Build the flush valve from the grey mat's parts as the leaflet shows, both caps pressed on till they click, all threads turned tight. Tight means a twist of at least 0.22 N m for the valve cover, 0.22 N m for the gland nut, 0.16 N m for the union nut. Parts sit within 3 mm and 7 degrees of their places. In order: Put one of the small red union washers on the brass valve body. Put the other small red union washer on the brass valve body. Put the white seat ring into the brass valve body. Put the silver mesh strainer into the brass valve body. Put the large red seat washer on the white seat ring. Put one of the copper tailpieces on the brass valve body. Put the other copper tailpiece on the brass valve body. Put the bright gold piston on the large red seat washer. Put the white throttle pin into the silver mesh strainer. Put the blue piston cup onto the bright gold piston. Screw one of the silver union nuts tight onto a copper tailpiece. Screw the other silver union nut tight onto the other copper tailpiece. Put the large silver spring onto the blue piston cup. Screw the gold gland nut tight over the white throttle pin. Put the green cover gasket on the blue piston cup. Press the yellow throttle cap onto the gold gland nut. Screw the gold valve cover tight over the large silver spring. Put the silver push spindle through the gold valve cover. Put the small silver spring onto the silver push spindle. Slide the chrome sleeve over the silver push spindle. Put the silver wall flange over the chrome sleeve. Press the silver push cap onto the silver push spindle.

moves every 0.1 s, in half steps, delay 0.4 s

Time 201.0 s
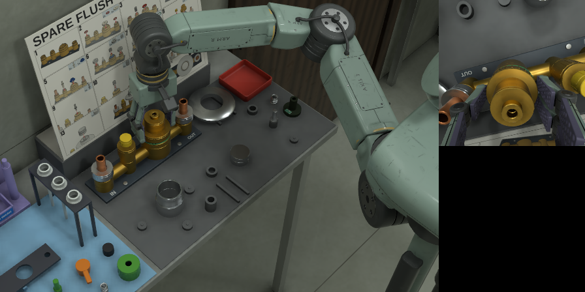C549 R481786515500600500404500471065e568737534

R498498499500630500500e500486496
R498498499500626500500
R498498499500620500500
R498498499500576500500
R497498501500530500500
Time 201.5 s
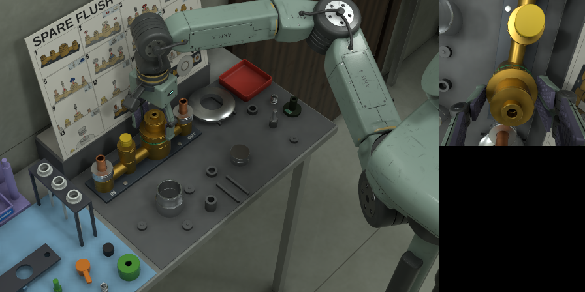C549 R481786515500600500433500574065e569731533

hold
hold
R497498501500450500510
R497498501500400500506
R498498499499372502500
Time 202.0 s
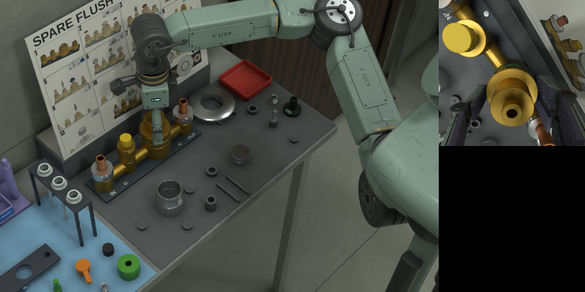C549 R481786515500600500484500599065e570728531

R500500500500372500500
R500500500500372500500
R500502500500372500500
R502502501500372500500
R500500500500372500500
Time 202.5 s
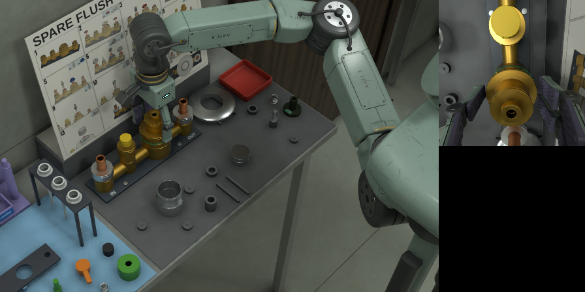C549 R481785515500600500413500550071e569733533

R500500500500370500500
R500500500500372500500
R500500500500374500500e503496499
R498500499500390500486
R500498500502470501500
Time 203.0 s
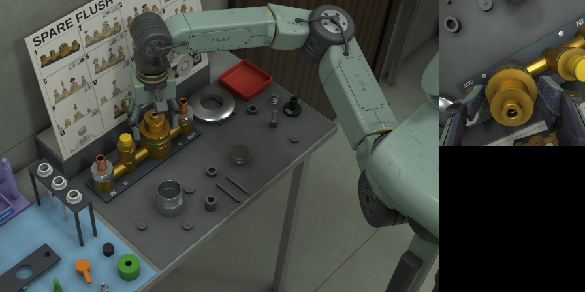C549 R481785515500600499418500443071e567740535

R500500500500564500500
R500500500500616500500
R500500500500626500500
R500500500500628500500
R500500500500628500500
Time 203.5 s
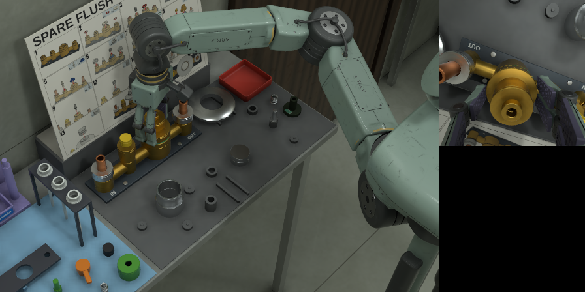C549 R481785515500600500442500418065e568739535

R498500499500628500500
R498500499500628500500e504462488
R498500499500628500500e501482494
R498500499500626500500e499494497
R498500499500628500500e499496497
